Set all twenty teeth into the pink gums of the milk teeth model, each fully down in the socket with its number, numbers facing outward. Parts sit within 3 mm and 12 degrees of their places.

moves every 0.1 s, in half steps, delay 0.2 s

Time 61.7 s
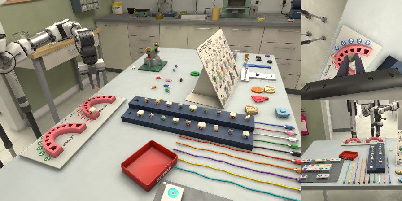C531 R431609464500600500598500518018e381554540

R500500500500594500500
R500500500500594500500e503516501
R502500499499594503500
R500500500499594503500e503514501
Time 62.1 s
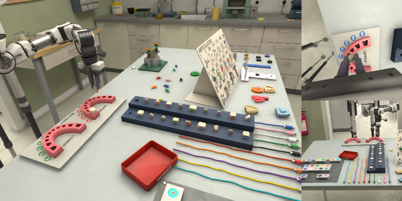C531 R431609464500600500589500453018e382559540

R500500500500594500500
R500500500500588500500
R500500500500558500500
hold
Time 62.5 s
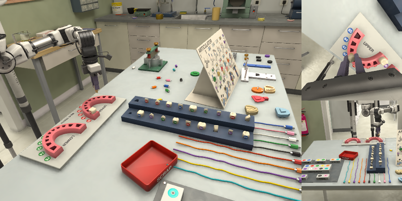C531 R431609464500600500541500409018e383562540

R500500500500504500500
hold
R500502500
R503512501
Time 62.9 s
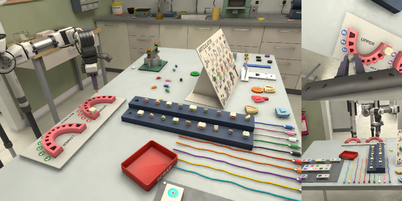C531 R431609464500600500524500403018e383563540

R504524500e502508499
R503530498e502508499
R502528499e498508504
R500526500
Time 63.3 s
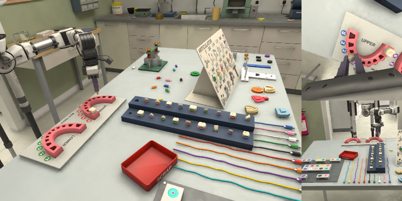C531 R432613464500600500524500403018e383565540

R500526500
R500526500
R500524500
R500522500
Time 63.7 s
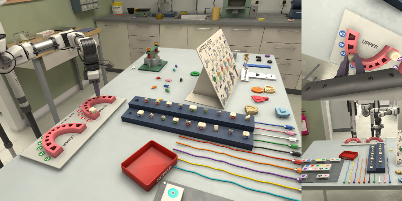C531 R432618464500600500524500403018e383567540

R500520500
R500514500
hold
hold
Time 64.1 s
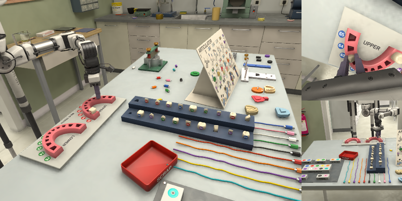C531 R432621464500600500524500403018e383569540

R500506500
R500502500500502500510
hold
hold
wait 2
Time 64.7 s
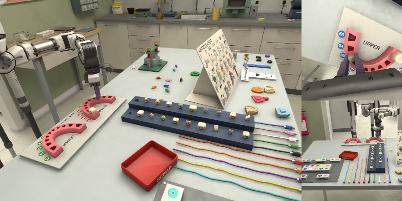C531 R432621464501600500523500403018e383569540

hold
hold
hold
R500484500
R502468499500500500514
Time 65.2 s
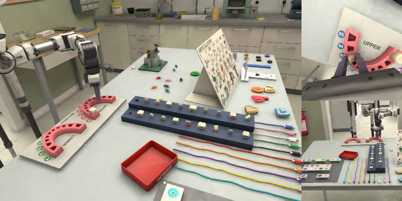C531 R432621464500600500523500403028e383569540

R509450495500504500500
R518440487500510500500e516468484
R542448468500518500500e538466461
R566464451501522502500e558478440
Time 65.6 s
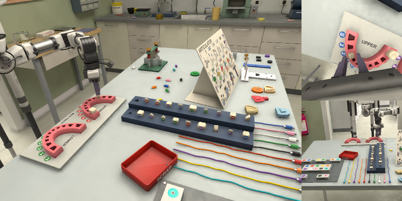C531 R433612463501600500520500402028e384565539

R584482441501522502500e567490425
R587494439500522500500e562496424
R587498439500524500500e557494420
R587500439499524498500e556496414
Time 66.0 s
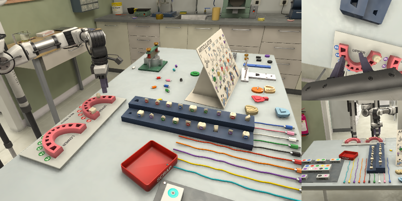C531 R449607452500600500504500400042e397562525

R589504438499524498500e548500413
R587508439499524498500e545504408
R585516440500524500500e541506401
R582524442500522500500
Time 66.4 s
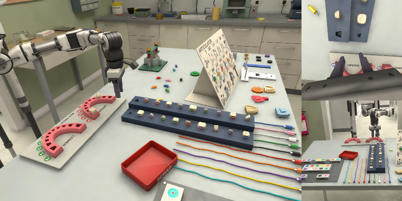C531 R467608440500600500487499401042e407561506

R571534451499522498500
R558536461501524497500
R540532474501524497500
R527522482499522498500
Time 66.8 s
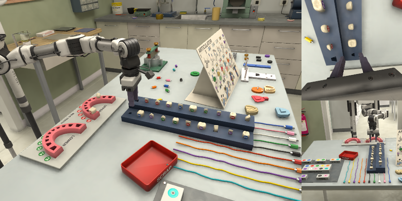C531 R481613429499600500471499404042e413564487

R515514494499514498500
hold
hold
hold
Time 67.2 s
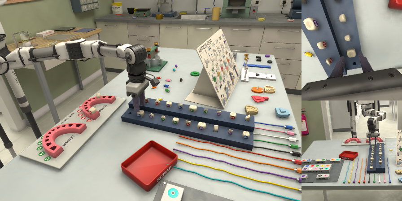C531 R485616427500600500461500408042e414566482

R502512499500498500500
R504524500
R503532498
R503530501
R500526500
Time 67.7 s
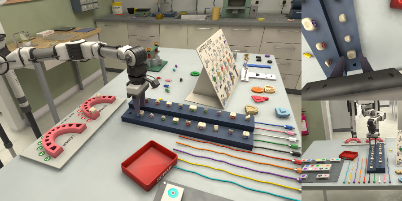C531 R486619427500600500462500408042e414568482

R500518500
R500510500
hold
Re501490497
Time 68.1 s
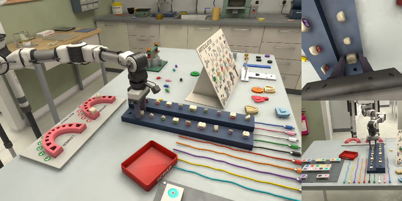C531 R486624427500600500462500408042e414570482

R500500500500500500460
R500498500500500500460
R500498500500500500460
R500500500500500500468
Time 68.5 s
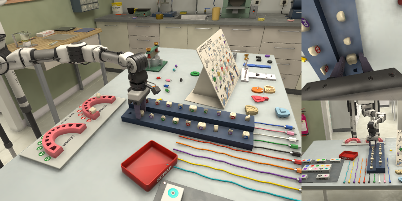C531 R486624427500600500462500408040e414570482

hold
hold
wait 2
R500484500
R498466501500498500500
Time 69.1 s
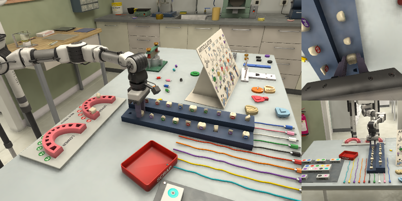C531 R486624427500600500462500408028e414570482

R497440502500490500500
R491426508500480500500e499456505
R473418525500472500500
R452426545500468500500
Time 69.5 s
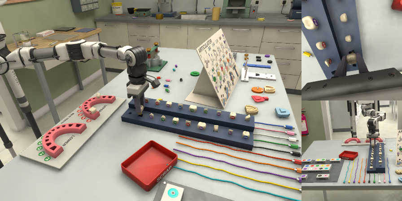C531 R485614427500600500468500405028e414564483

R434450565500464500500
R423476574501464502500
R419494578501464502500e459496611
R418500577501464502500e451496606
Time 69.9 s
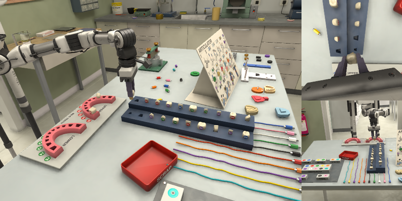C531 R473603439501600500492500400028e409559501

R416506578501462502500e445502603
R418514577498462501500e442508595
R429522568498464501500e444514582
R440528556500464500500e452514564
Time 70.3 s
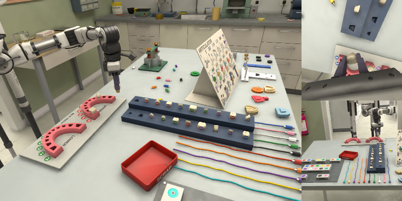C531 R456604455501600500518500402028e398559523

R456528540501464502500e462510546
R473522525501458502500e475506529
R488512512500434500500e488496512
R495504503500406500500e492492507
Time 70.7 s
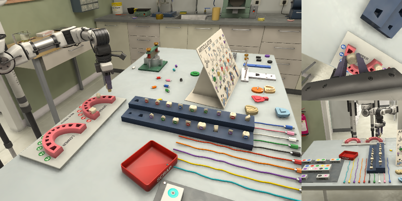C531 R446609464500600500544500410028e390561533

R498500501500390500500
R500500500502386499500e497482499
R502500499501386497500
R502500499501388497500e496480500
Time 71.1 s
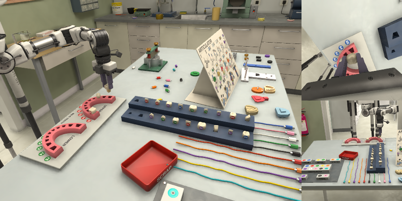C531 R446609464500600500593500462028e389559533

R500500500500388500500
R500500500500386500500e496482500
R500500500499386498500
R500498500502386499500e495476499
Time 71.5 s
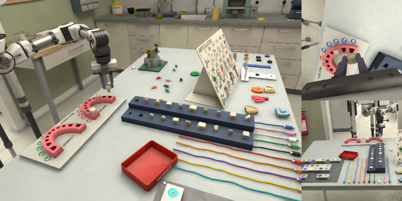C531 R446609464500600500591500540028e388556533

R500500500500386500500
R500500500500394500500e495476499
R500500500500432500500
hold
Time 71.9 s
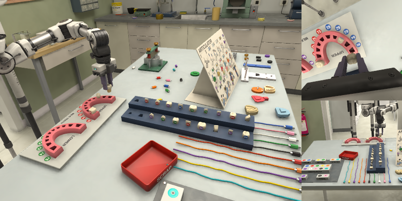C531 R446609464500600500535500594028e387552533

R500500500500496500500
hold
R500502500
R497512499
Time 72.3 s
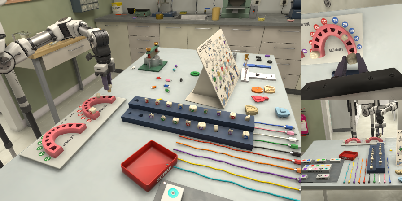C531 R446609464500600500524500597028e387550533

R496524500
R497530502
R499530503
R500528500
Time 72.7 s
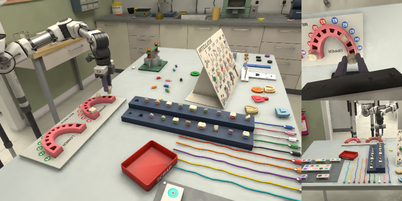C531 R445613464500600500524500597028e387553533

R500524500
R500524500
R500524500
R500524500500498500500
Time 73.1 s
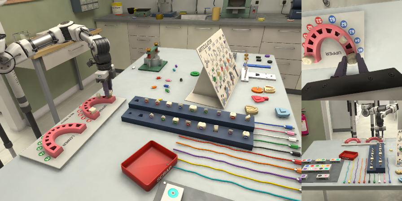C531 R445618464500600500524500597028e388556534

R500522500e502502499
R500516500
hold
hold
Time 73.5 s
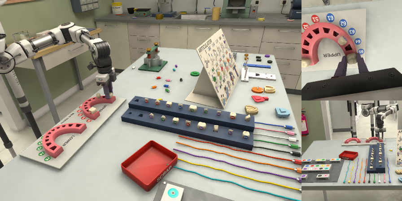C531 R445621464500600500523500597028e388556534

R500504500
R500502500500500500510
R500502500500500500509
hold
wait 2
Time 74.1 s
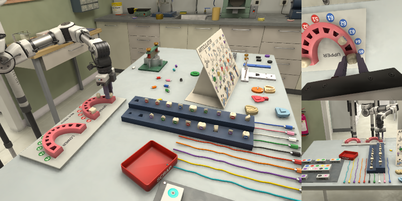C531 R445622464500600500523500597037e388556534

R500498500
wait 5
R500490500
R500478500
R500460500
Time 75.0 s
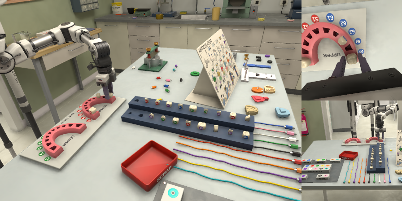C531 R445621464500600500523500597037e388556534

R500450500
R500446500
R500448500e493472497
R500460500e495476496
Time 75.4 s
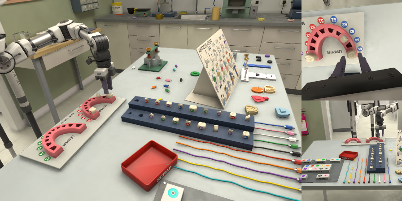C531 R445612464500600500523500597037e387552534

R500472500e496482498
R500486500
hold
hold
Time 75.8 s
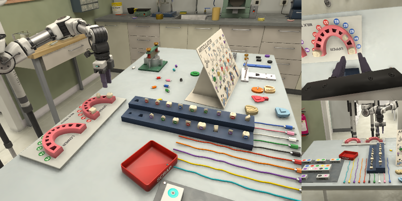C531 R445605464500600500523500597037e386548533

hold
B505501498
B513504495
B524507491
B533509488
B542511485
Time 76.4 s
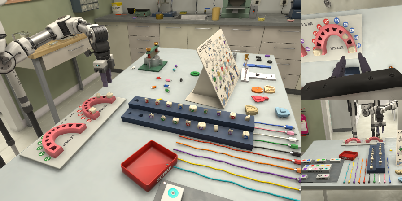C531 R448605463500600500524500597037e392548532

B550514482
B557516479
B562517478
B566517476
